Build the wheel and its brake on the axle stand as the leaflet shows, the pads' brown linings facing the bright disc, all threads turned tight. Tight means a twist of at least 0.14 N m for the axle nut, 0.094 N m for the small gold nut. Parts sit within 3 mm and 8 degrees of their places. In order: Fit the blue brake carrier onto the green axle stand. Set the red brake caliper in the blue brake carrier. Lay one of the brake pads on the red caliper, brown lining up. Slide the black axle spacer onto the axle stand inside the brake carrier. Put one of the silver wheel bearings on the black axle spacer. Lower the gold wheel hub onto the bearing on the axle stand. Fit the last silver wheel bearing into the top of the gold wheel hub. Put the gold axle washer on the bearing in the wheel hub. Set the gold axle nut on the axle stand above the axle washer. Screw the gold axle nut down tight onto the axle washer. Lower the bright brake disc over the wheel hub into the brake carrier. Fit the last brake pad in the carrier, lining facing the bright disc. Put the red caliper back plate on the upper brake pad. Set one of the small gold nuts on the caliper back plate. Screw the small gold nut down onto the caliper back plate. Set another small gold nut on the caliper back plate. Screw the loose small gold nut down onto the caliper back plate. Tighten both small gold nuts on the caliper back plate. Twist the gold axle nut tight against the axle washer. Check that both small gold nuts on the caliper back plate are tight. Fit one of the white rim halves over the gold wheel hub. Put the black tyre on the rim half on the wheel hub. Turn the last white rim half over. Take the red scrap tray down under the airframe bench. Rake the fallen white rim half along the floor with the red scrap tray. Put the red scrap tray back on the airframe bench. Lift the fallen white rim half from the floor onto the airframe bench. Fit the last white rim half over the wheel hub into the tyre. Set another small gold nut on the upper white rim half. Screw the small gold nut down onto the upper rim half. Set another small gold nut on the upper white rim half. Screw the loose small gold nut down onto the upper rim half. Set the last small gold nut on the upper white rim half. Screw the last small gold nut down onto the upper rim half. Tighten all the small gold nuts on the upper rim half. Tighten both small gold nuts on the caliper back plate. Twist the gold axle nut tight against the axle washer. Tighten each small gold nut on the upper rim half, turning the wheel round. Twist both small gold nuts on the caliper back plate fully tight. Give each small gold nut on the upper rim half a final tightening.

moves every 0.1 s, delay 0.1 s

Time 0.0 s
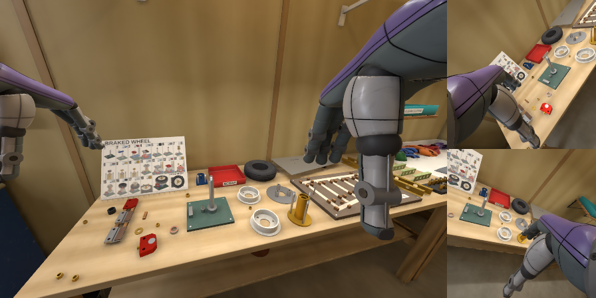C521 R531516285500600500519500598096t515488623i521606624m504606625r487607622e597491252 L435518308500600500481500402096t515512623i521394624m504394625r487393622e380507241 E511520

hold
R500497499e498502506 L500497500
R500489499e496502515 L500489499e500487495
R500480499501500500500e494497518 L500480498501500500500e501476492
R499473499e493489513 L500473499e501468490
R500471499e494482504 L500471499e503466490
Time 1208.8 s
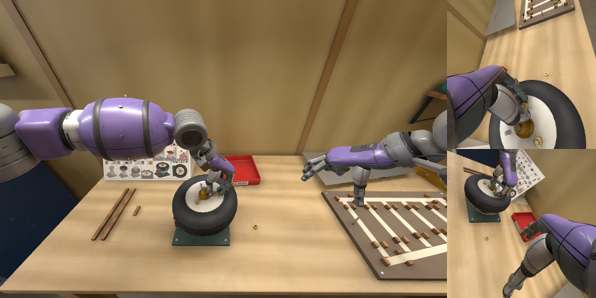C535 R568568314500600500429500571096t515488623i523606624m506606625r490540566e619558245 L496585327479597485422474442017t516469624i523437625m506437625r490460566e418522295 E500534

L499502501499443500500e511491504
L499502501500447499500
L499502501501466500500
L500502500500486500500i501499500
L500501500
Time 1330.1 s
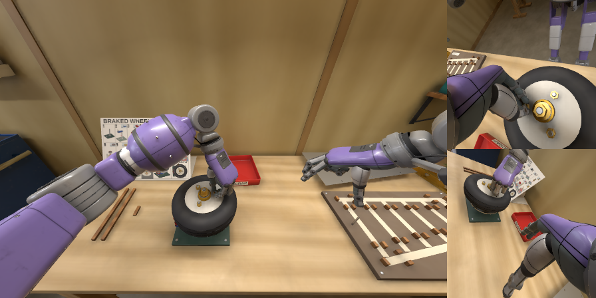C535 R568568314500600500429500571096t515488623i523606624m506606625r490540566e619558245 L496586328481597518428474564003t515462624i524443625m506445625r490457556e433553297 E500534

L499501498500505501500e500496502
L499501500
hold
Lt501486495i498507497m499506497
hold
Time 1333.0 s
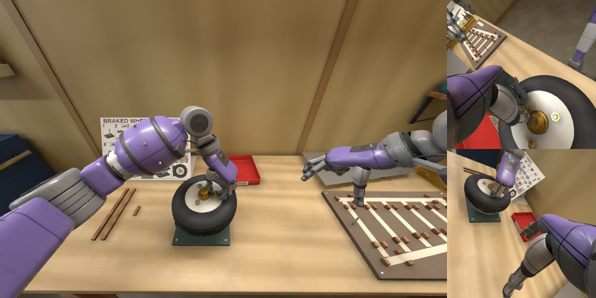C535 R568568314500600500429500571096t515488623i523606624m506606625r490540566e619558245 L496585326474597505405474519021t514470624i524431626m506436625r490460566e427555295 E500534

L499500502500452500500
L499501501500453500500i499502499
L499502501500452500500i499504499
L500504501500456500500
L500503500501472500500
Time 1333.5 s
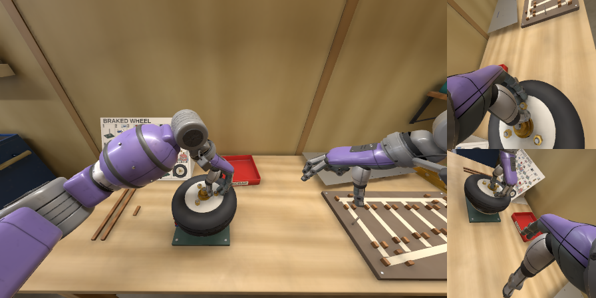C535 R568568314500600500429500571096t515488623i523606624m506606625r490540566e619558245 L496586327479596484423474441020t515470624i524434626m506436625r490460566e423557292 E500534

L500502500500490500500
L499501500500498500500
hold
hold
L499501502499484500500e502498501
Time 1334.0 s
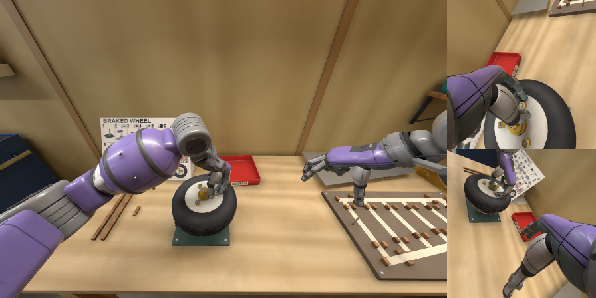C535 R568568314500600500429500571096t515488623i523606624m506606625r490540566e619558245 L496586326484597480441475424019t515470624i523437625m506436625r490460566e423559292 E500534

L498501504499470500500i500498501
L499501504500476500500
hold
Li501496501
hold
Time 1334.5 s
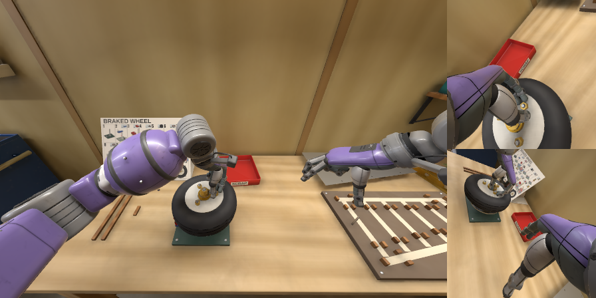C535 R568568314500600500429500571096t515488623i523606624m506606625r490540566e619558245 L496586328491597476465475410018t515470624i523438625m506436625r490460566e425559292 E500534

Lt500497500i501501500m500502500
Lt500495500i500504500m500504500
Lt500495500m500504500
Lt500495500i500504500m500504500
L499500500t500495500m500504500
Lt500495500i500499500m500505500
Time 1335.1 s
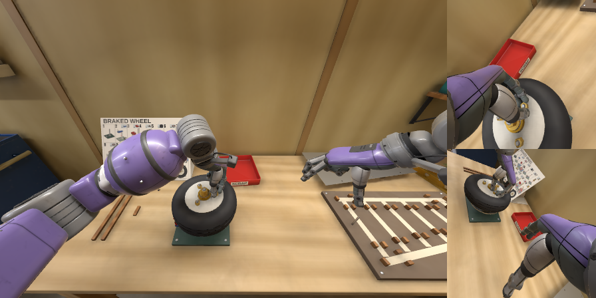C535 R568568314500600500429500571096t515488623i523606624m506606625r490540566e619558245 L496586328491597476465475410009t515465624i524442625m506440625r490460566e425559292 E500534

Lt500497498i499502499m500501499
Lt501494497i499504499m500502498r500500498
Lr500500497
Lt501493498i499505499m500503499r500500497
Lt500492498i499506498m500504499r500500497
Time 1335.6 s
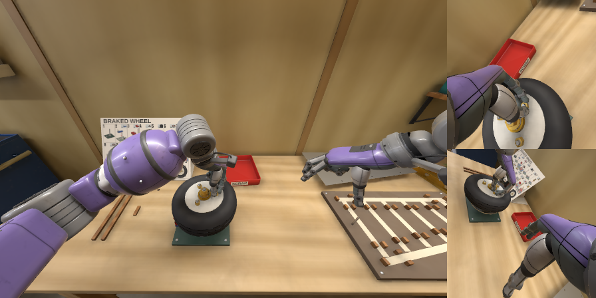C535 R568568314500600500429500571096t515488623i523606624m506606625r490540566e619558245 L496586328491597476465474410005t515462623i524442625m506442625r490460564e425559292 E500534

Lr500500497
Lm500504498r500500497
Lt501489496i498507497m500505497r500500497
L500501500500505500500t501488495r500499498
L501501500500512500500t501486495i498508497m500506497
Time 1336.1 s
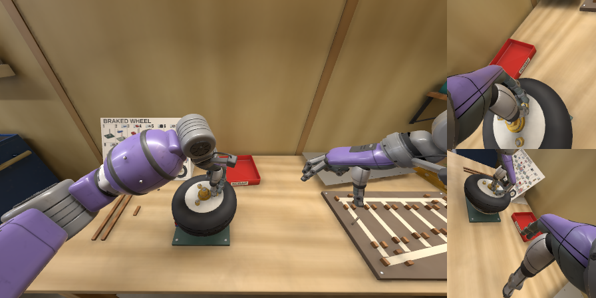C535 R568568314500600500429500571096t515488623i523606624m506606625r490540566e619558245 L496586328491597476465474410004t515462624i524443625m506443625r490460559e425559292 E500534

L501500500500523500500i498509497r500499499
L501500499500532500500t501485495m499507497r500499499
L501500499500538500500i498510496
L501501499500538500500t501484494i498511496r500499499
L500501500500524500500t500484493
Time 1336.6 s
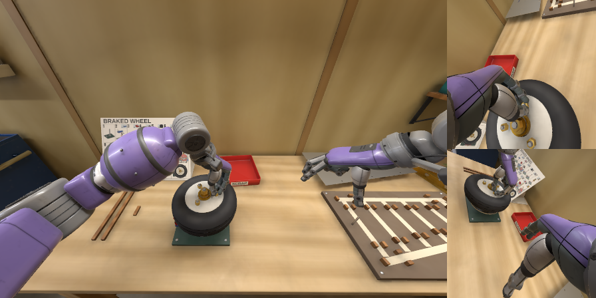C535 R568568314500600500429500571096t515488623i523606624m506606625r490540566e619558245 L496586328481597483430474434002t516460624i524443625m506444624r490458557e423557292 E500534

L500501500500510500500t500483493i498512496m500507497
Lt499482492i497512495
L500501500t499481492i497513495
Lt499485494i498509496m500505497
Lt500495498i499503499m500502499
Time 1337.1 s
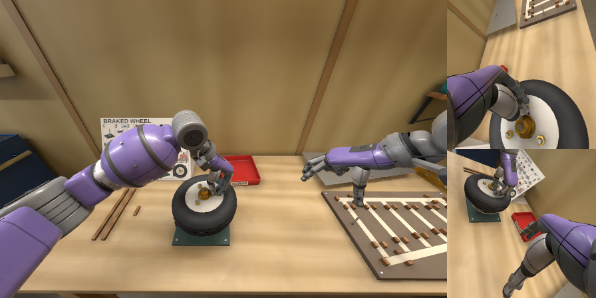C535 R568568314500600500429500571096t515488623i523606624m506606625r490540566e619558245 L496586328478597487417474450001t517460623i525444625m505445624r490457557e423557292 E500534

Lt500501500i500499500m500499500
Lt500501500i500499500m500498500
Lt500501500i500498500m500497500
Lt500502500i500498500m500497500
Lt499506500i500494500m500494501r500501501
Lt499508500i500493500m501492501r500501505
Lt499506500i499493500m501495501r500502506
Lt499503501m501499501r500501506
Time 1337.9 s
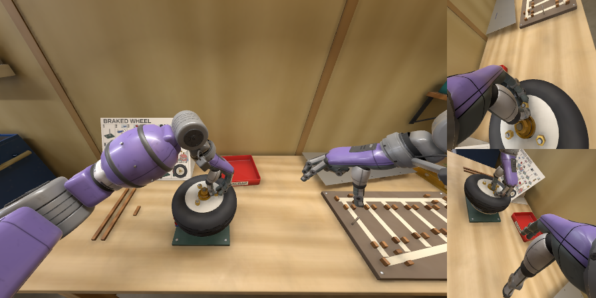C535 R568568314500600500429500571096t515488623i523606624m506606625r490540566e619558245 L496586328478597487417474450014t516467624i524439625m505438625r490458559e423557292 E500534

Li499495501r500501504
Lr500500503
hold
Lt499501500
Li501497501
L500501501500497500500
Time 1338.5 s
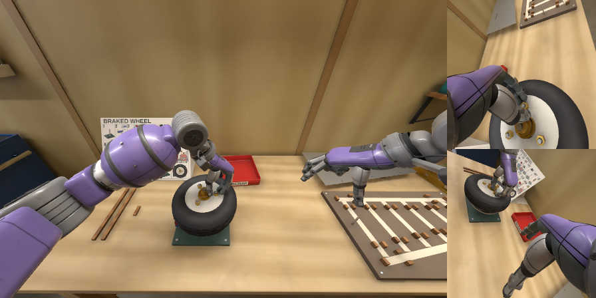C535 R568568314500600500429500571096t515488623i523606624m506606625r490540566e619558245 L496586328478597487417474450019t516470625i523435625m506436626r490460566e423557292 E500534

L499501501500483500500t499501500
L499501501500471500500i501498502
L499501501500476500500
L500501501500489500500i501498501
hold
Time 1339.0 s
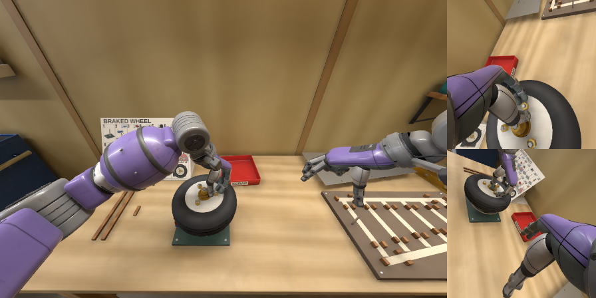C535 R568568314500600500429500571096t515488623i523606624m506606625r490540566e619558245 L496586328483597481435475428019t515471624i524437626m506436626r490460566e423558292 E500534

hold
Lt500497500i500503500m500503500
Lt500494500i500506500m500505500
Lm500506500
Lt500495500i500506500m500506500
Lt500495500i499501500m500506500
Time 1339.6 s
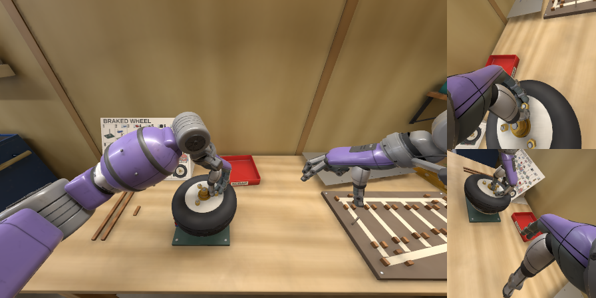C535 R568568314500600500429500571096t515488623i523606624m506606625r490540566e619558245 L496586328483597481435475428010t515466625i524441626m506441626r490460566e423558292 E500534

L499501499t500495500m500506500
Lt500498499i499503499m500501499
Lt501495498i499506499m500503498r500500499
Lt501491496i499507498m500504497r500500497
Li499506498
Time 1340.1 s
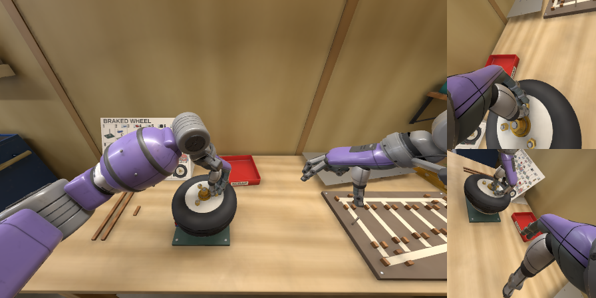C535 R568568314500600500429500571096t515488623i523606624m506606625r490540566e619558245 L496586328483597481436475428002t515462624i523445626m506446625r490460566e423558292 E500534

Lt501491497i499507498m499505498r500500497
Lr500500497
hold
Lm500504498r500500497
hold
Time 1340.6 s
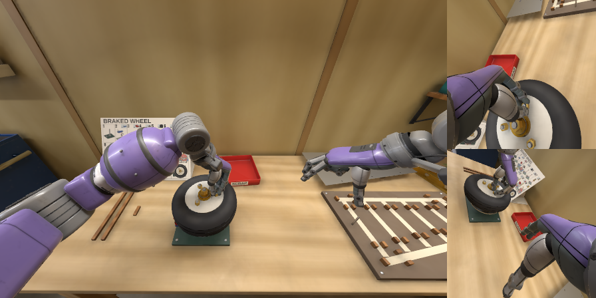C535 R568568314500600500429500571096t515488623i523606624m506606625r490540566e619558245 L496586328483597481435475428001t515462624i524446626m506447625r490459561e423558292 E500534

L500500500500501500500t502489496i498507497m500505497r500499497
L500501500500505500500t502482494i497510496m500508496
L501501500500512500500t502483494
L501501499500522500500t503482493i497511495r500499499
L501501499500532500500i497512495
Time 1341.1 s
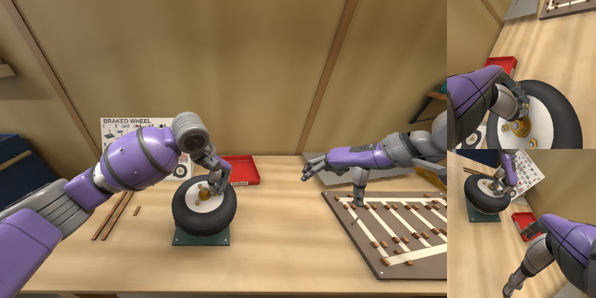C535 R568568314500600500429500571096t515488623i523606624m506606625r490540566e619558245 L496586328481597483430474433000t514460624i524445626m506448625r490458557e423558292 E500534

L500500499500538501500t503481493i497513495r500499499
L501501499500538500500t502480491i496515494
L500501499500525500500t502478491i496516494e502495503
L500501500500510500500t501477490i496518493m500504498
Li496519492
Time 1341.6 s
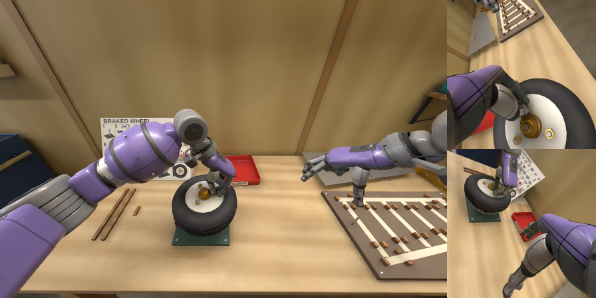C535 R568568314500600500429500571096t515488623i523606624m506606625r490540566e619558245 L496586328475597496405475481000t516460624i524443627m506452623r490457556e424556293 E500534

Lt501475489i495520492m499505498
L499502500500498500500
L499502500500490500500
L499502501499484501500
L499502502499487501500
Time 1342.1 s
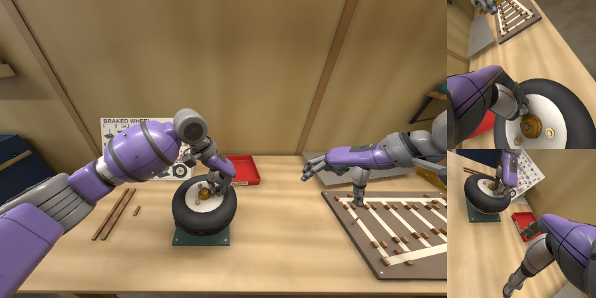C535 R568568314500600500429500571096t515488623i523606624m506606625r490540566e619558245 L496586328475597495406475479000t515460624i522443627m505452623r490457556e424556293 E500534

Li497521491m501504498
hold
L499502500i500520492m500502499
Lt501481492m500504497
L499502500500499500500t500493498i501505499m500501500
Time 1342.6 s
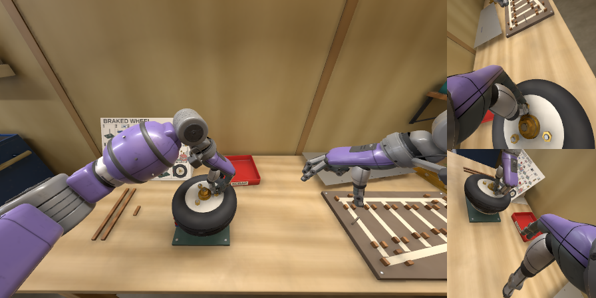C535 R568568314500600500429500571096t515488623i523606624m506606625r490540566e619558245 L496586328476597492409474469000t515460624i519442627m506455622r490457556e424556293 E500534

Lt500501500i494497500m500499500
Lt499501500i494497500m500498501
Lt499502500i497498500m500496501
Li499497500m500495501
Lt500506500i499495500m500486503r500501503
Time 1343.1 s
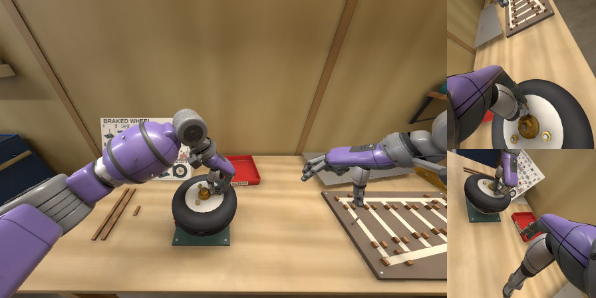C535 R568568314500600500429500571096t515488623i523606624m506606625r490540566e619558245 L496586328476597492409474469000t515462624i519441627m506455622r490457556e423556293 E500534

Lt500508500i501492499m500480504r500501505
Li503493498m501477504r500501505
Li504496498m501478504r500501505
Li503501499m501480505r500501505
Li502503500m501483506
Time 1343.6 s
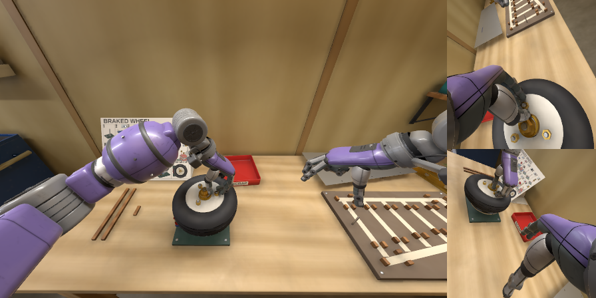C535 R568568314500600500429500571096t515488623i523606624m506606625r490540566e619558245 L496586328476597492409474469018t515469624i521433625m506440621r490459562e423556293 E500534

Li501503501m500501502
Lm500503502
Lt500502501m500504502
L500502500500498500500t500501500m500503501
L499500501500487500500m500502501
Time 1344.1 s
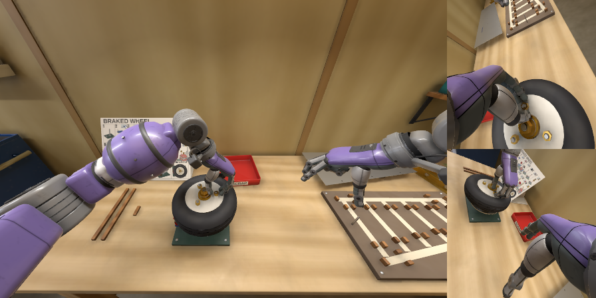C535 R568568314500600500429500571096t515488623i523606624m506606625r490540566e619558245 L496586328476597492409474469020t515470624i523436625m506433626r490459565e423556293 E500534

L499498501500475500500
L499500501500469500500m500501500
L500502501500471500500m500501499
L500503501500481500500
L500502500500492500500
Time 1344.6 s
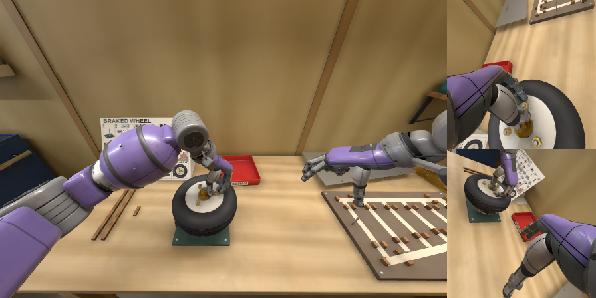C535 R568568314500600500429500571096t515488623i523606624m506606625r490540566e619558245 L496586328481597483427475436019t515471624i523437625m506436626r490459565e423557292 E500534

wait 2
Li501498500
Lt500498500i501501500m500503499
Lt500496500i500503500m500505499
L500501500t500496500m500505500
Lt500496500i500503500m500504500
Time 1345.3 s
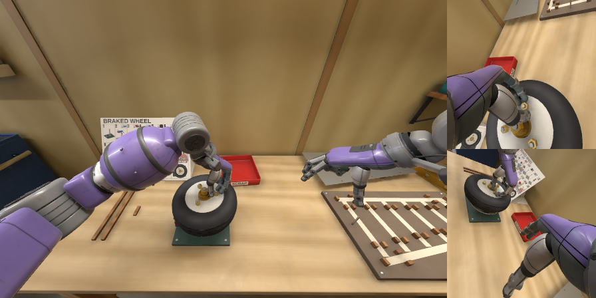C535 R568568314500600500429500571096t515488623i523606624m506606625r490540566e619558245 L496586328482597482432475431015t515469624i524439625m506439625r490459565e423557292 E500534

Lt500496500i500503500m500504500
Lt500496500i500503500m500505500
Lt500496500i500498500m500499500
Lt500497499i500501500m500501499
Lt500492497i499503499m500503498r500500498
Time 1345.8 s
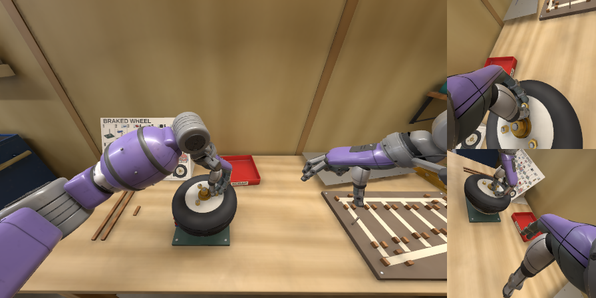C535 R568568314500600500429500571096t515488623i523606624m506606625r490540566e619558245 L496586328482597482432475431007t515464625i524441625m506443625r490459565e423557292 E500534

Lt501488495i499507498m500507497r500500497
hold
Li499507498m499507497r500500497
Lr500500497
hold
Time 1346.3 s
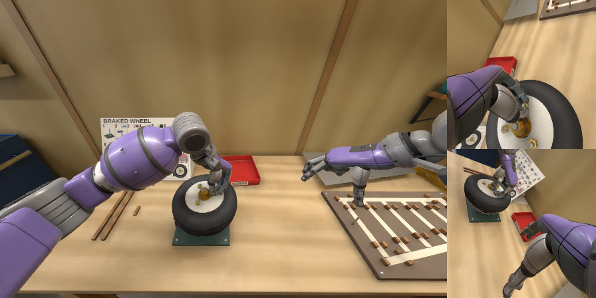C535 R568568314500600500429500571096t515488623i523606624m506606625r490540566e619558245 L496586328482597482432475431004t515462623i524443625m506445625r490459561e423557292 E500534

Lt501489497r500500497
L500500500500501500500t501486495i498507497m500507497
L500500500500506500500t503478491i497511495m500510495r500499498
L500501500500512500500t503478490i497512495m500511494r500499498
L501501500500522500500t503477490m500511494
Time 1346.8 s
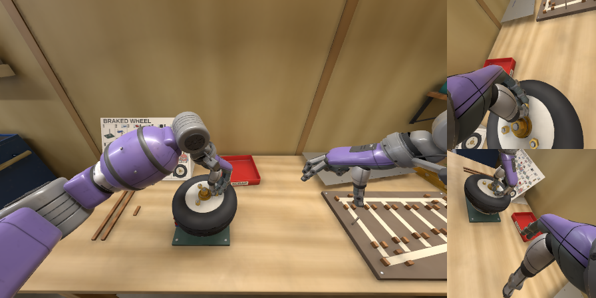C535 R568568314500600500429500571096t515488623i523606624m506606625r490540566e619558245 L496586328481597483428475435002t516461623i523443625m506445625r490459558e423557292 E500534

L501500499500532501500t502477490r500499499
L501500499500538500500t501477490
L501501499499538500500t500477490i498515495m499504499r499499499
L500501499499525500500i497516494m500501501
hold
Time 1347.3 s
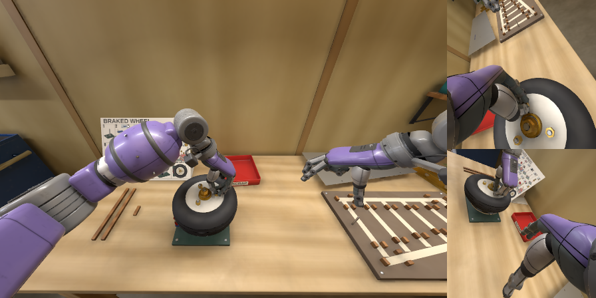C535 R568568314500600500429500571096t515488623i523606624m506606625r490540566e619558245 L496586328475597496405474485000t517459623i524443625m505452622r490457556e424556293 E500534

L500502500
L500502500500500500500
hold
L500502500500498500500
L500502501500491500500t499478490i497517493
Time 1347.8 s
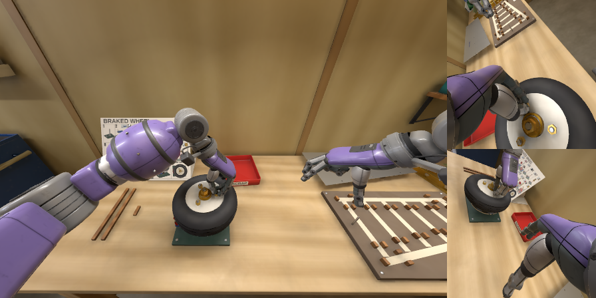C535 R568568314500600500429500571096t515488623i523606624m506606625r490540566e619558245 L496586328475597497404475488000t518458623i523442626m506452622r489457556e425555294 E500534

L500502501500484500500
L500502501500487501500
hold
L500503500
Lt499478490i498517493m499506496
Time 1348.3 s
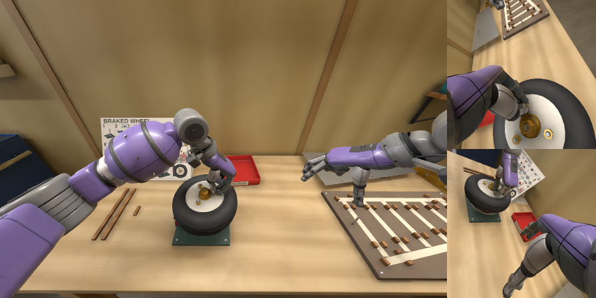C535 R568568314500600500429500571096t515488623i523606624m506606625r490540566e619558245 L496586328475597494407474474000t516458623i522442626m506453622r489457556e424556293 E500534

Lt499483493i499513495m499504497
Lt500494498i499504499m500501500
L499503502500499500500t501501500i500495501m501498501
Lt501503500i500494501m501497501
Lt500503500i500494501m501496501
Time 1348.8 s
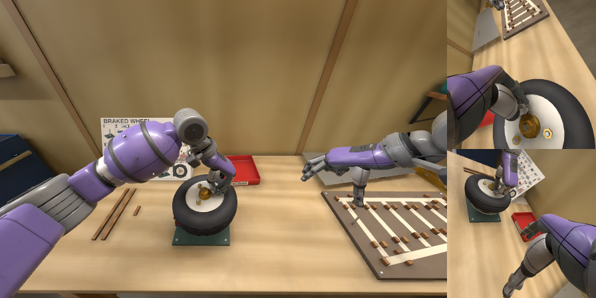C535 R568568314500600500429500571096t515488623i523606624m506606625r490540566e619558245 L496586328475597493407474473000t516459623i523445624m505454621r489457556e424556293 E500534

Lt499503500i500494501m501495501
Lt499506500i500493500m501489502r500501502
Lt499509501i500492500m501482504r500501505
Li500494500m501480505r501503506
Lt499504501i500499500m500480506r501502506
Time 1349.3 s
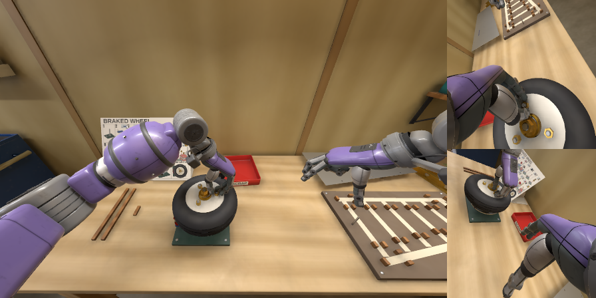C535 R568568314500600500429500571096t515488623i523606624m506606625r490540566e619558245 L496586328475597493407474473013t516468624i523434625m506446620r489458559e424556293 E500534

Li501503500m499481506r500501505
Lm499482506
Lm500495502r500500502
Li500501500m501504500
Lm501506500
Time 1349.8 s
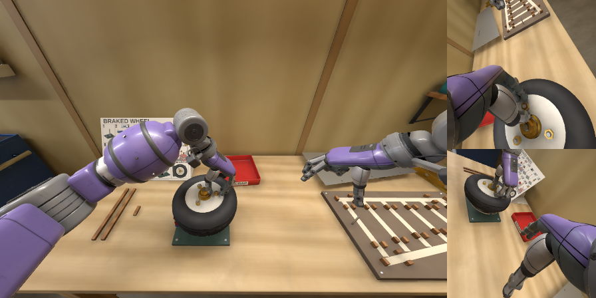C535 R568568314500600500429500571096t515488623i523606624m506606625r490540566e619558245 L496586328475597494407474473024t515471624i524436625m506429626r490460565e424556293 E500534

L499503501499497500500m500506500
L499501501499482500500e496499499
L499500502500465500500t501498500m500502499
L499499502501457500500
L499499501500455499500
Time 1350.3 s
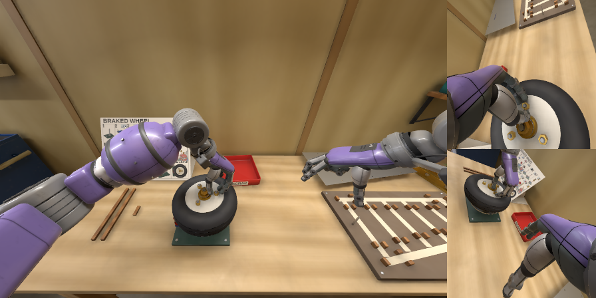C535 R568568314500600500429500571096t515488623i523606624m506606625r490540566e619558245 L496586328478596485421474445019t515470624i524436625m506436625r490460566e423555293 E500534

L499500501500456499500
L499501501500456500500t500501500
L499502500500455500500e511503503
L500503500500458500500e508494505
L500503500501472500500
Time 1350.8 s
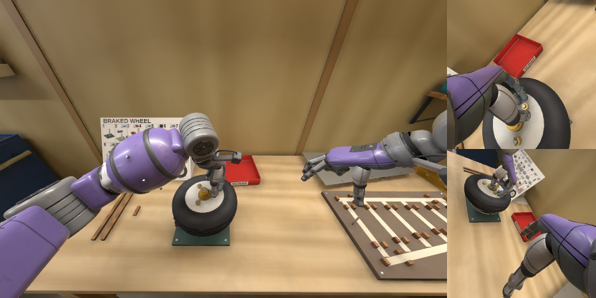C535 R568568314500600500429500571096t515488623i523606624m506606625r490540566e619558245 L496586328496597474484474405019t515470624i524436625m506436625r490460566e426558293 E500534

hold
L499501500
hold
Lt500498500i500501500m500502500
Lt500495500i500504500m500504500
Lm500504500
